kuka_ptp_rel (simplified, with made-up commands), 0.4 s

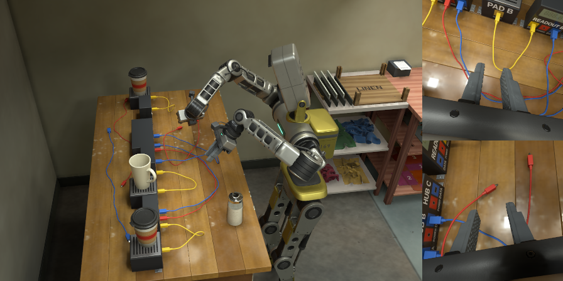R joints 128 6 -123 73 -77 107 130, 506 -161 1212, 13 -66 -74, -99 -17 -2, 38. L joints 144 48 -110 112 -83 79 62, 463 195 1286, 62 1 -78, 1 -100 0, 24. Torso joints 474. Base. Camera 697 1521 2411, -14 -78 -61, -98 18 0

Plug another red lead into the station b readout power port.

R: PTP_REL {A1 -12.21, A2 -4.59, A3 -4.51, A4 -25.65, A5 3.04, A6 5.54, A7 3.71}
L: PTP_REL {A1 0.12, A2 0.10, A3 0.04, A4 0.19, A5 0.02, A6 0.07, A7 0.09}
